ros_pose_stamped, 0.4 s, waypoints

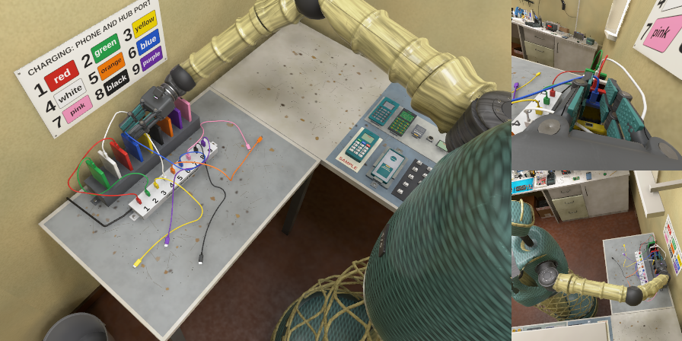R 899 -231 180, 33 92 -20, 94 -33 1, 24. Camera 382 350 1117, 11 -52 -84, -94 -32 7
pose: {position: {x: 0.8988, y: -0.2312, z: 0.1796}, orientation: {x: -0.631, y: -0.449, z: -0.517, w: 0.363}}
gripper: {position: 0.0240}

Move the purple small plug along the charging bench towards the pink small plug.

pose: {position: {x: 0.8885, y: -0.2612, z: 0.2059}, orientation: {x: -0.630, y: -0.449, z: -0.520, w: 0.362}}
